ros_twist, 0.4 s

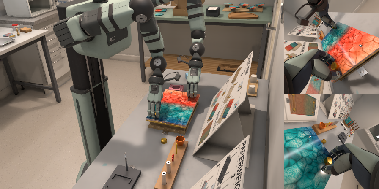R 384 -95 68, -1 -1 -100, 33 -94 0, 37, tips 12 15 105, 18 64 105, 4 64 105, -10 64 102. L 433 118 67, -1 0 -100, -31 95 0, 36, tips 13 -15 104, 18 -64 106, 3 -64 106, -10 -64 102. Base. Camera 903 -893 700, -52 70 -49, 82 56 -7

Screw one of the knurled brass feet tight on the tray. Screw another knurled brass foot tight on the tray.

right_twist: {linear: {x: -0.005, y: 0.000, z: -0.002}, angular: {x: 0.00, y: 0.00, z: 1.75}}
right_gripper: {position: 0.036}
right_thumb: {thumb_x: 0.000, thumb_y: 0.000, thumb_z: 0.000}
right_index: {index_x: 0.000, index_y: 0.000, index_z: 0.000}
right_middle: {middle_x: 0.000, middle_y: 0.000, middle_z: 0.000}
right_ring: {ring_x: 0.000, ring_y: 0.000, ring_z: 0.000}
left_twist: {linear: {x: 0.001, y: -0.004, z: -0.003}, angular: {x: 0.00, y: 0.02, z: 1.78}}
left_gripper: {position: 0.036}
left_thumb: {thumb_x: 0.000, thumb_y: 0.000, thumb_z: 0.000}
left_index: {index_x: 0.000, index_y: 0.000, index_z: 0.000}
left_middle: {middle_x: 0.000, middle_y: 0.000, middle_z: 0.000}
left_ring: {ring_x: 0.000, ring_y: 0.000, ring_z: 0.000}
cmd_vel: {linear: {x: 0.000, y: 0.000}, angular: {z: 0.000}}
